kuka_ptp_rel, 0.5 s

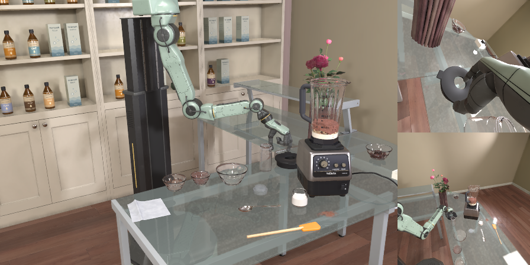R joints -30 12 88 -5 -64 8, 588 300 88, 0 0 -100, 92 39 0, 43, tips 19 13 149, 19 98 150, 8 53 89, -13 49 80. Torso joints 719. Camera 1583 -1383 778, -65 70 -29, 74 68 -4

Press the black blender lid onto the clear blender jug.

PTP_REL {A1 0.10, A2 -0.09, A3 -3.46, A4 -0.09, A5 3.55, A6 0.22}
GRIP(43.0)
